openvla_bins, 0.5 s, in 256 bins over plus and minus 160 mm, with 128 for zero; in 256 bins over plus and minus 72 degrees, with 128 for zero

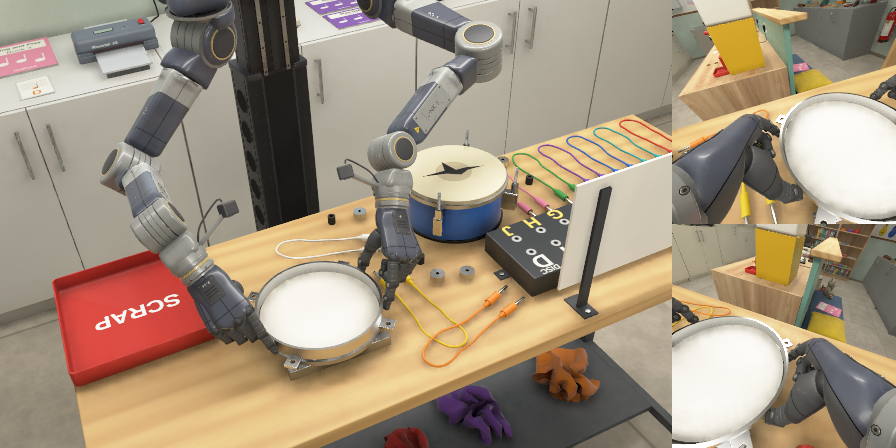R -123 172 1145, 45 58 68, 44 52 -73, 56, tips 12 -1 125, 14 96 125, 6 44 73, -10 40 65, -22 39 58. L 64 107 1211, -35 85 40, -44 -52 73, 56, tips 12 1 124, 14 -97 125, 6 -43 73, -10 -40 64, -21 -39 59. Base. Camera 866, -6 -80 -60

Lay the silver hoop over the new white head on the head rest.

127 132 131 128 128 128 139 128 128 128 128 128 128 128 128 128 128 128 128 128 128 128 129 132 131 128 128 128 141 128 128 128 128 128 128 128 128 128 128 128 128 128 128 128 128 128 128
